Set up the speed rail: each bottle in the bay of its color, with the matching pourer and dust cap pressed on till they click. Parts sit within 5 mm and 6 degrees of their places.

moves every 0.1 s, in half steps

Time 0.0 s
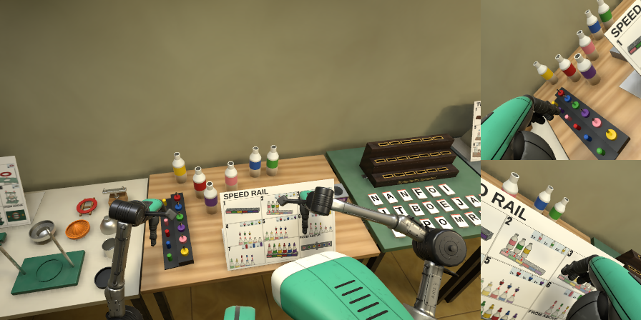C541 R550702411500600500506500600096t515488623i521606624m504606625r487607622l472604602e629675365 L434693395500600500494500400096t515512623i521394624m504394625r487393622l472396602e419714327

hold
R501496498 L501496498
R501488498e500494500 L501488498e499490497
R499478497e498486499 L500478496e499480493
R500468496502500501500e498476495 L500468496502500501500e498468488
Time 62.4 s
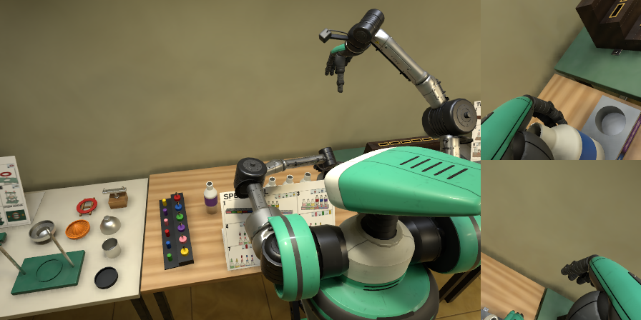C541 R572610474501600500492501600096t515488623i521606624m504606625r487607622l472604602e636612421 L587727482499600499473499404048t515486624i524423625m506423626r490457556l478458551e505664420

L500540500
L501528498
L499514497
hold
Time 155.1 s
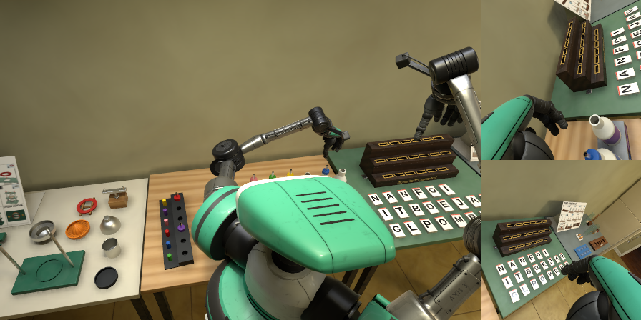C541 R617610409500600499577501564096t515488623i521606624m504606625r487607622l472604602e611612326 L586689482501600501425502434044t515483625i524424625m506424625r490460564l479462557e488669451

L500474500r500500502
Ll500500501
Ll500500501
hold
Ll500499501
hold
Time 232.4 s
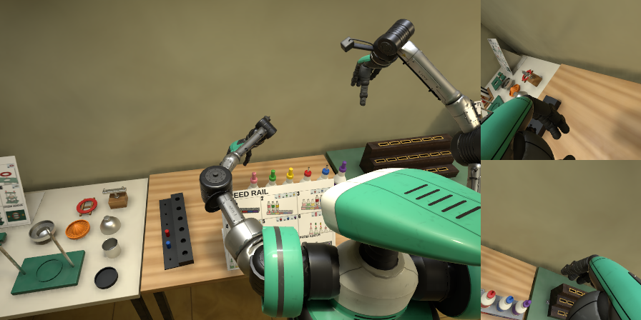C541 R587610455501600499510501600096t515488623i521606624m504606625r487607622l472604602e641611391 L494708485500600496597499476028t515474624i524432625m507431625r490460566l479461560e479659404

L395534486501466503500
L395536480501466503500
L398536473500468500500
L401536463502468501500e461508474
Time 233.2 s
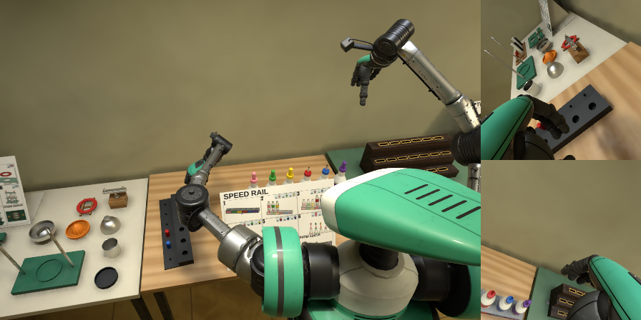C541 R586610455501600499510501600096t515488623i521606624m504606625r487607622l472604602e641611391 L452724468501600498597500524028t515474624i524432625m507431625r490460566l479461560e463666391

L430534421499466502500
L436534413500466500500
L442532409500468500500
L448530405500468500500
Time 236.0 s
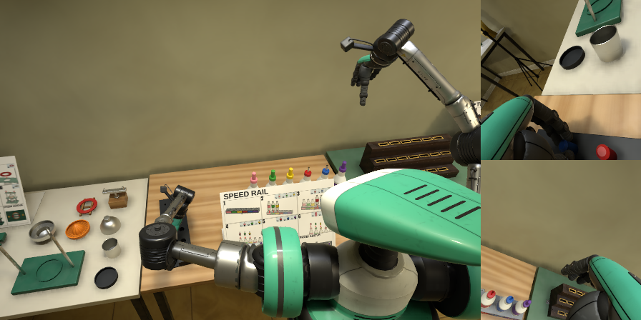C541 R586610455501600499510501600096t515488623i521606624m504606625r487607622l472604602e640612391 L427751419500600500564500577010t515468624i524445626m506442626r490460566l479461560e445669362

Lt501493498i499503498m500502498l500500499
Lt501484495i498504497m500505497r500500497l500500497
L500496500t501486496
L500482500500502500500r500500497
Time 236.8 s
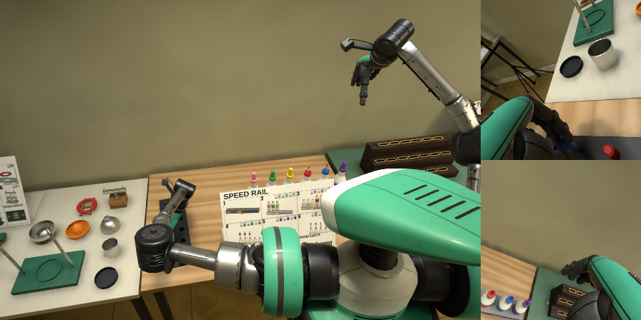C541 R586610455501600499510501600096t515488623i521606624m504606625r487607622l472604602e640612391 L428741421500600500571500571006t515466624i524446625m506442625r490460560l479460555e444666359

L530446570500526500500t501485495i498506498m500508497l500500498
L538456587500528500500t501483494i498507497m500509496r500499498l500500498
L544462594499528502500t501483494i498508497r500499498l500499498
L549466593499526502500
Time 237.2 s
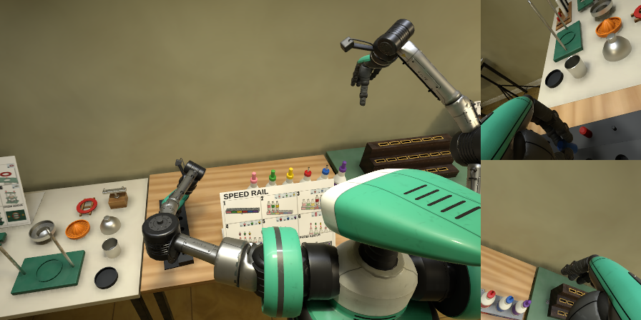C541 R586610455501600499510501600096t515488623i521606624m504606625r487607622l472604602e640612391 L435731438500600500583500555006t515465624i524446625m506442625r490459557l479460552e448667369

L551468592500526500500r499499499e538496567
L554468591502526501500r499499499l500499499e542492564
L557470588502528501500e544492563
L561472586502528501500
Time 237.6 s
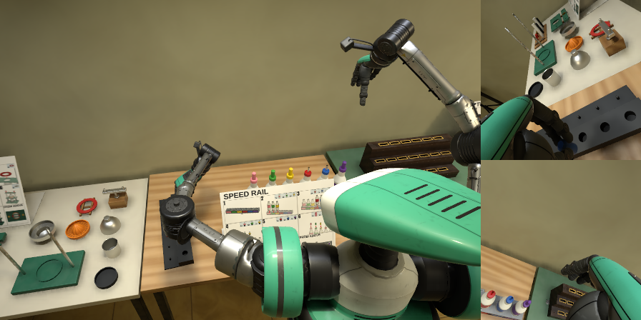C541 R586610455501600499510500600096t515488623i521606624m504606625r487607622l472604602e641611392 L444725456500600500592500540006t515465624i524447625m506442625r490458556l478458551e457666384

L565470585502528501500
L569470581500526500500
L572472575500526500500
L577472573502528501500
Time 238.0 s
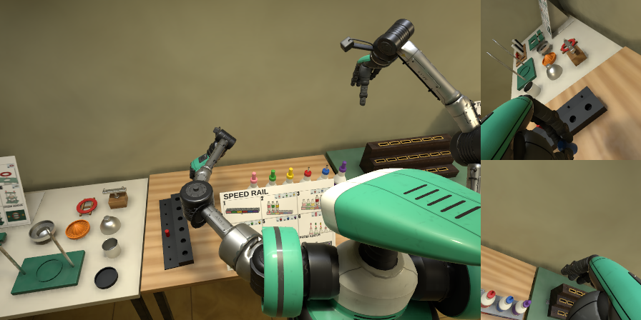C541 R586610455501600499510501600096t515488623i521606624m504606625r487607622l472604602e640612391 L460719476500600499598500519006t515465624i524447625m506442625r490458556l478458551e469665397

L581470568502528501500
L586470562502526501500
L588470558502526501500e569482532
L591472551502526501500e570480531
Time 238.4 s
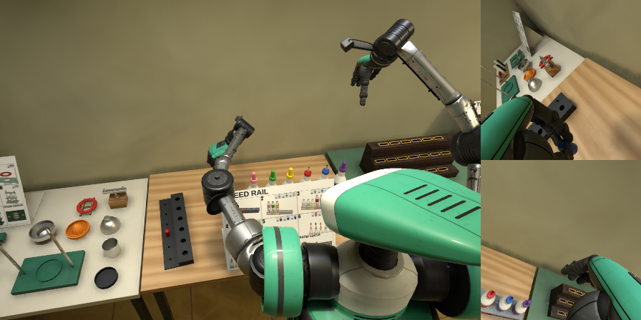C541 R586610455501600499510500600096t515488623i521606624m504606625r487607622l472604602e640612391 L475713488500600499600500502006t515465624i524447625m506442625r490458556l478458551e484662406

L596470544503528499500
L600472535503528499500
L601472529502526501500
L604472522500526500500
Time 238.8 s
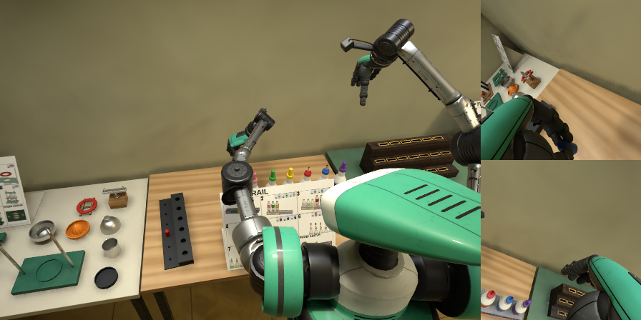C541 R586610455501600499510501600096t515488623i521606624m504606625r487607622l472604602e640611391 L498707499500600500598500479006t515465624i524447625m506442625r490458556l478458551e497659411

L606474516500528500500
L606474507502528501500
L606476498502526501500e540484504
L606476492500526500500
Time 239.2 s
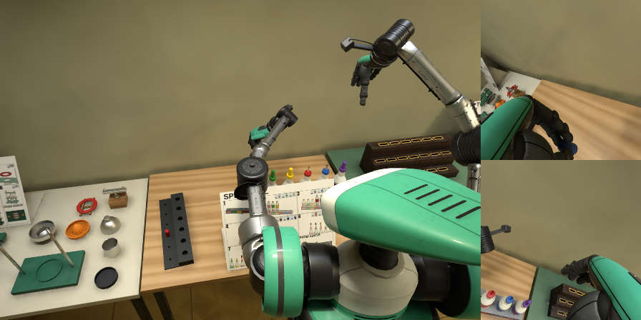C541 R587610455501600499510501600096t515488623i521606624m504606625r487607622l472604602e641611391 L521702501499600500592501460006t515465624i524447625m506442625r490458556l478458551e508657413

L607476486500526500500
L607478481501526498500
L604480476501528498500
L602482471500528500500
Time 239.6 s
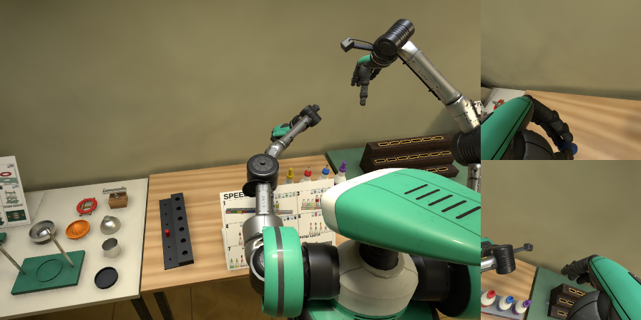C541 R587610455501600499510501600096t515488623i521606624m504606625r487607622l472604602e641611392 L543697498500600500582500443006t515465624i524447625m506442625r490458556l478458551e515655413

L604482467498526499500t500483494i498506498m499510495r500499500e533486495
L603484464498526499500
L601488459500526500500
L600492456500528500500
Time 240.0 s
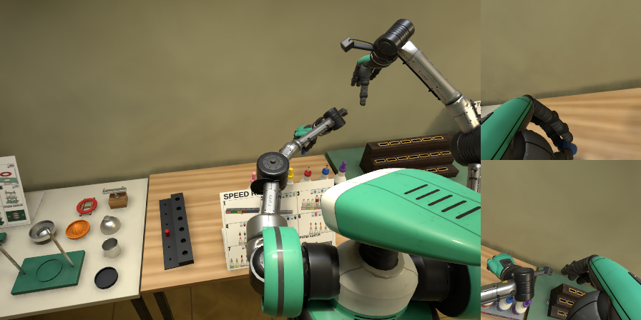C541 R587610455501600499510501600096t515488623i521606624m504606625r487607622l472604602e641611392 L566694491500600500569500428006t515465624i524446625m506442625r490457556l478458551e522653413

L596496455500528500500
L584506458500526500500
L567516466500526500500e514504497
L540526478499522497500e499504502
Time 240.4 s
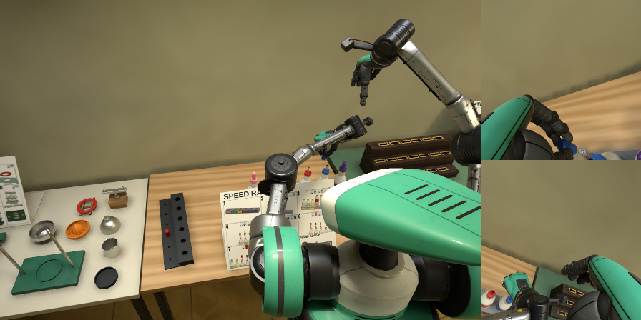C541 R587610455501600499510501600096t515488623i521606624m504606625r487607622l472604602e640612391 L584695483499600500553501416006t515465624i524446625m506442625r490457556l478458551e528653412

L517528490499516497500
L503518497
hold
L498500499500500500500
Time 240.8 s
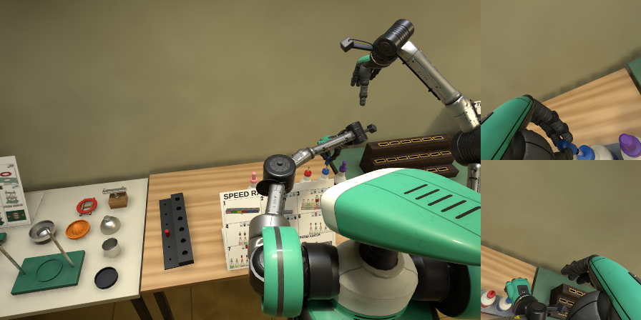C541 R586610455501600499510501600096t515488623i521606624m504606625r487607622l472604602e641611392 L586699482500600500547500412006t515465624i524446625m506442625r490457556l478458551e526655412

hold
L500500500
L505500498501500503500
L508502497504500506500
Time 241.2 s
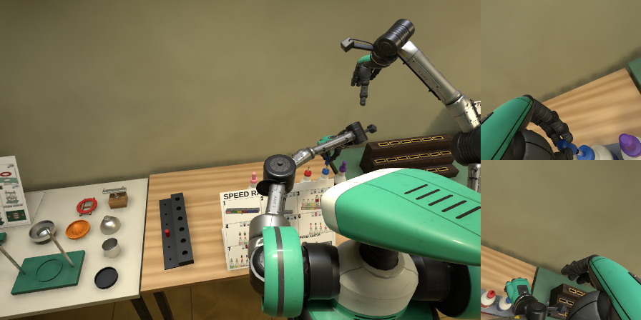C541 R586610455501600499510501600096t515488623i521606624m504606625r487607622l472604602e641611391 L587699482500600500547500412006t515465624i524446625m506442625r490457556l478458551e527655412

L506504496
L503508497
L501510498
L500512500
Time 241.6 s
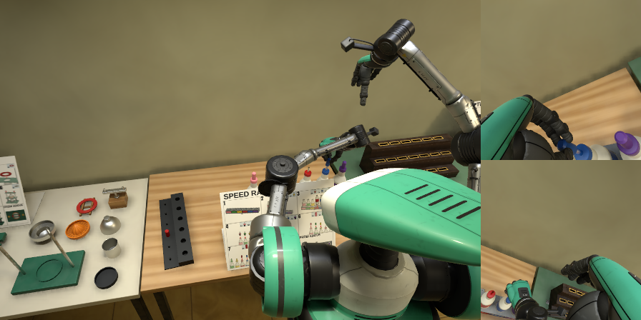C541 R587610455501600499510501600096t515488623i521606624m504606625r487607622l472604602e641611391 L588701482498600502547503412006t515465624i524446625m506442625r490457556l478458551e528655412

L498512499
L498510499
L500510500
L500512500
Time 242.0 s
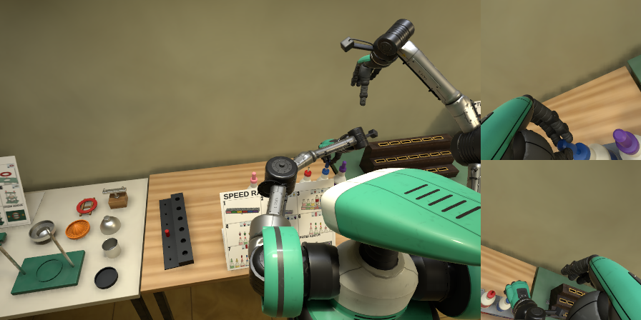C541 R586610455501600499510501600096t515488623i521606624m504606625r487607622l472604602e641611391 L587703482498600502547502412006t515465624i524446625m506442625r490457556l478458551e528657412

L500512500
L500510500t499483494i498507497
L500510500
L500510500
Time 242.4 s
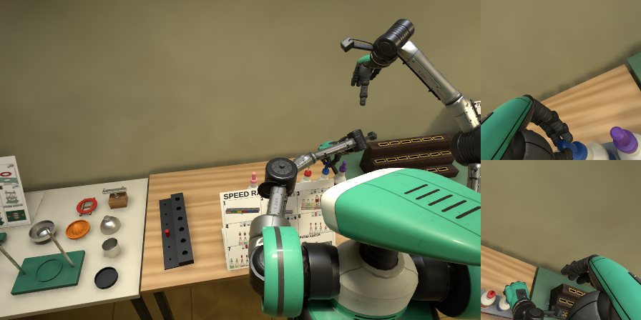C541 R586610455501600499510501600096t515488623i521606624m504606625r487607622l472604602e641611391 L587706482498600501547502412006t514465624i523447625m506442625r490457556l478458551e528658412

L500510500
L500510500
L501512498
L499512497
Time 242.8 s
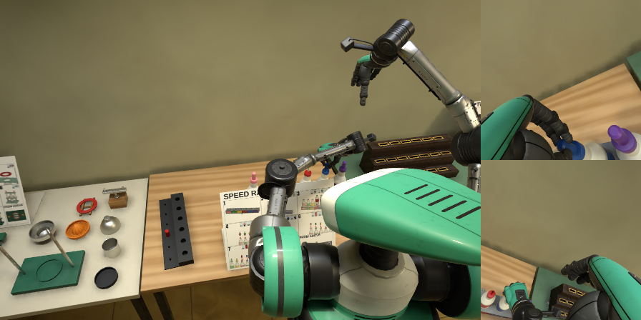C541 R586610455501600499510501600096t515488623i521606624m504606625r487607622l472604602e641611391 L587707482498600502547503412005t514465624i523447625m506442625r490457556l478458551e528659412

L498514499
hold
hold
L500504500t501485495i499505498m500509496
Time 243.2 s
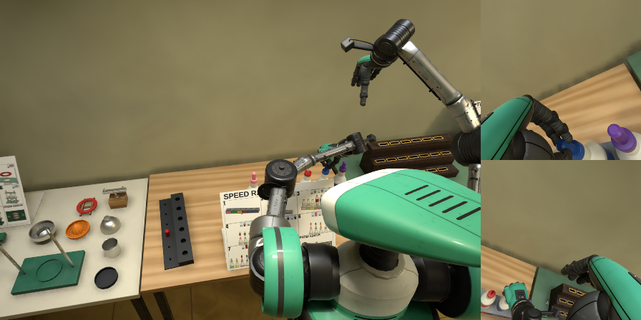C541 R586610455501600500510500600096t515488623i521606624m504606625r487607622l472604602e641611391 L587708482498600502547503412005t513465624i523447625m505442624r490457556l478458551e528659412

L500498500499500502500t500493498i500502499m500504498
L500496500t500501500i499500500m500500499
L498494499i500499500m500499500
L498484499501498498500t500502500i500498500m500499500
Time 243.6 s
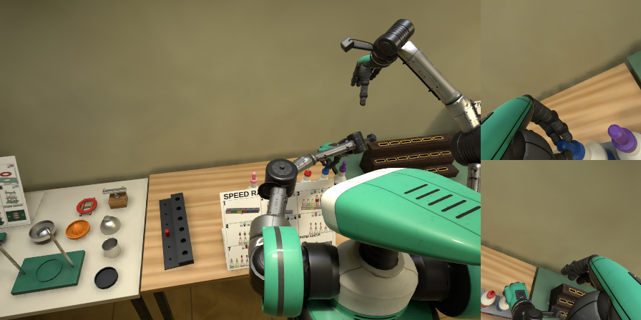C541 R587610455501600499510501600096t515488623i521606624m504606625r487607622l472604602e641611392 L587707482497600502547503412009t513467624i523446625m506441625r490457556l478458551e528659412

L498470499503492499500t500502500i500498500m500498500
L490456502502486501500t500503500i500496500m500497500
L475450507500480500500t501508500i500488500m500492500r500500503l500502504
L447458516500474500500t501506500r500501504l500501503
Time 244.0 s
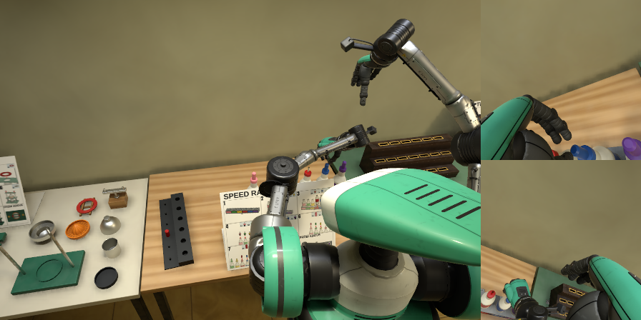C541 R587610455501600499510501600096t515488623i521606624m504606625r487607622l472604602e641611391 L585699482497600502555503417017t513471624i523440625m506437625r490457557l478459551e529656412

L418474523500472500500r500502507l501502506e464482506
L401488526500472500500t501501500m501499500
L395498526500472500500m501500500r500500503l500500503
L394506521499472497500r500500502l500500502
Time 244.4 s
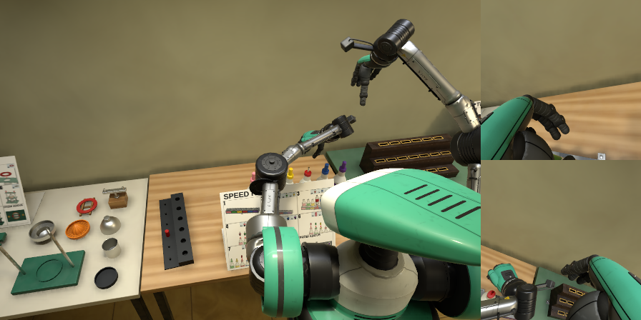C541 R586610455501600499510501600096t515488623i521606624m504606625r487607622l472604602e640612391 L568696486497600502569504428028t515475624i524432625m506432625r490459563l479461557e519654413

L394512517498472499500r500500502l500500502
L394516512500472500500e443506501
L395516511500472500500e443504497
L395518506500474500500r500501501e440506493
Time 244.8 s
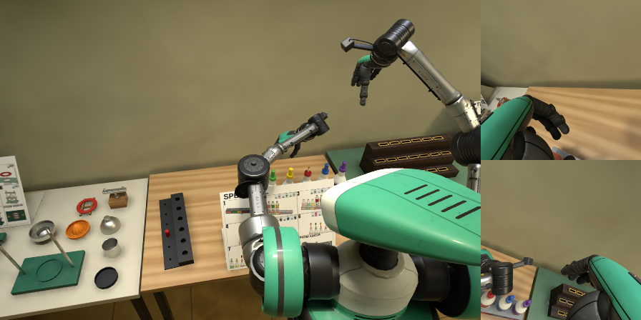C541 R587610455501600499510501600096t515488623i521606624m504606625r487607622l472604602e641612392 L543699490498600501584503446028t515475624i524432625m507432625r490459565l478461559e506655413

L394522502500474500500e440510491
L394524497500472500500
L396526494500472500500
L397526490500472500500
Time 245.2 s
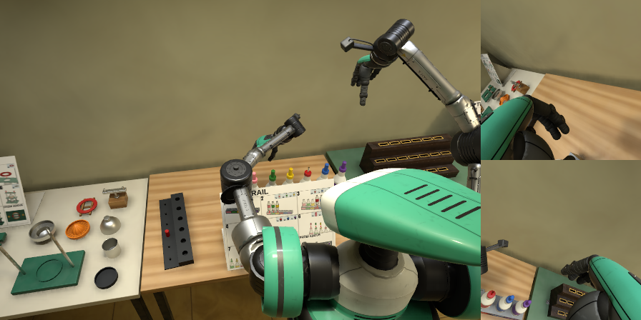C541 R586610455501600499510501600096t515488623i521606624m504606625r487607622l472604602e641611391 L520704489498600501593502464028t515475624i524432625m507432625r490460566l478461559e493658410

L397526485500472500500
L397528481500472500500e447510481
L399530477500472500500e447508477
L400530474498472499500e450510476
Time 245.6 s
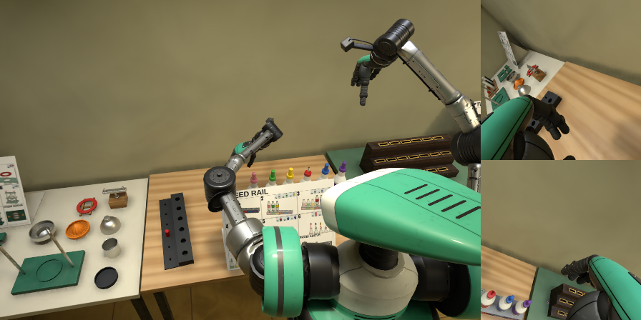C541 R586610455501600499510501600096t515488623i521606624m504606625r487607622l472604602e641611391 L498710484498600501599502484028t515475624i524432625m507432625r490460566l478461559e482661405

L403532468498472499500e450514474
L402530464500472500500e448514469
L403530462500472500500e451512468
L406532456500472500500e451512463
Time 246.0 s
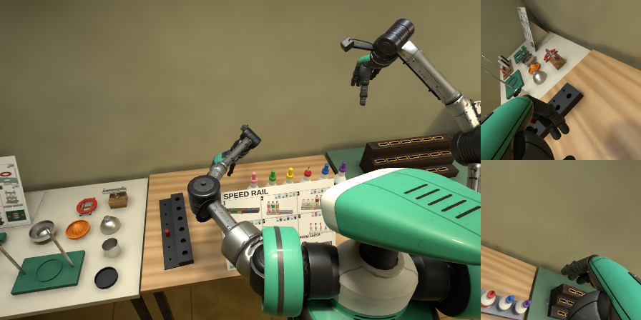C541 R586610455501600499510501600096t515488623i521606624m504606625r487607622l472604602e641611391 L478717476498600500600502505028t515475624i524432625m507432625r490460566l478461559e471664398

L409532453500472500500e453512462
L411532450500472500500e456510461
L412532446498472499500
L416532443498474499500
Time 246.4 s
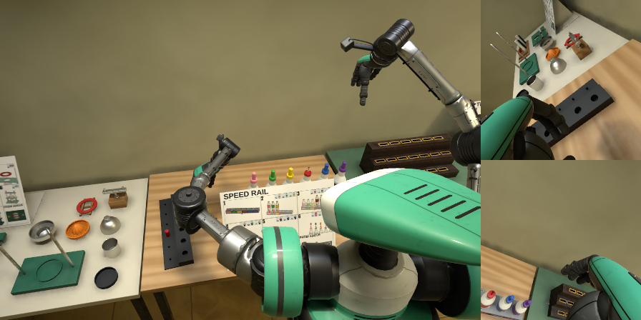C541 R586610455501600499510501600096t515488623i521606624m504606625r487607622l472604602e640611391 L459724465499600500597501525028t515475624i524432625m507432625r490460566l478461559e461666390

L416532441500472500500
L418532438500472500500
L422532435500472500500
L423532431501472498500
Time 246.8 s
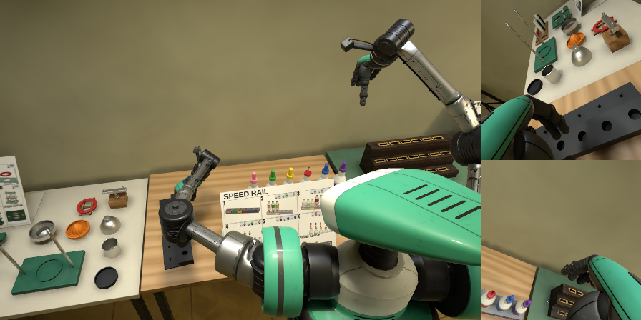C541 R586610455501600499510501600096t515488623i521606624m504606625r487607622l472604602e641612392 L441731452499600500590501544028t515475624i524432625m507432625r490460566l478461559e454668380

L426532430501472498500
L431528433500472500500
L440526439498474499500
L454520451498478499500
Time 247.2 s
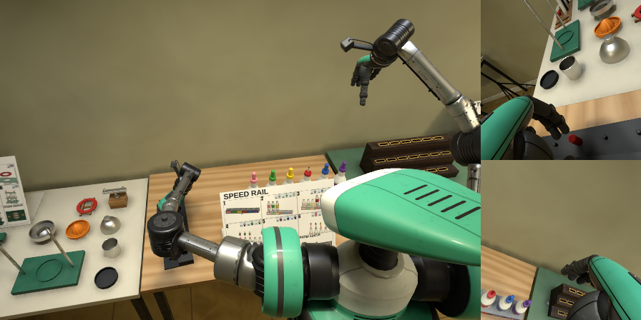C541 R586610455501600499510501600096t515488623i521606624m504606625r487607622l472604602e640611391 L427738437499600500579500561028t515475624i524432625m507432625r490460566l478461559e449669370

L469512467500484500500
L486506483500492500500
hold
hold
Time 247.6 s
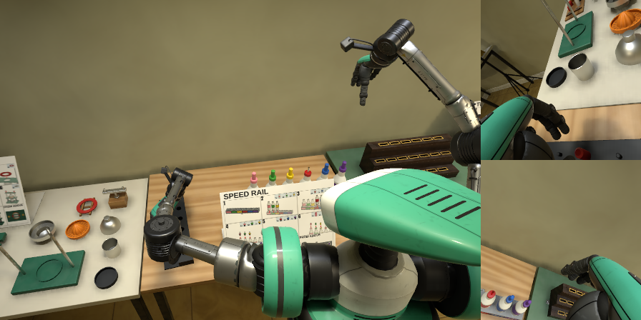C541 R586610455501600499510501600096t515488623i521606624m504606625r487607622l472604602e640611391 L423739432500600500574500567028t515475624i524432625m507432625r490460566l478461559e448669368

hold
hold
L502512501
L504528502t500499500i500501500m500502500
L504544502t500496500i500504500m500504500e507506514
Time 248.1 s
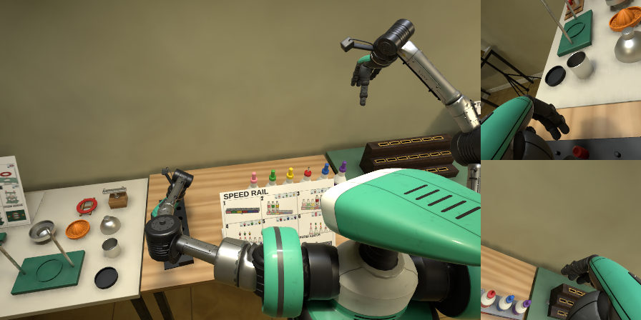C541 R586610455501600499510500600096t515488623i521606624m504606625r487607622l472604602e641611391 L423742433500600500574500567027t515475624i524432625m507432625r490460566l478461559e448670368

L502548501m500504500
L502538501i500504500m500504500
L501526498t500497500i500504500m500504500
L501514498i500504500m500504500
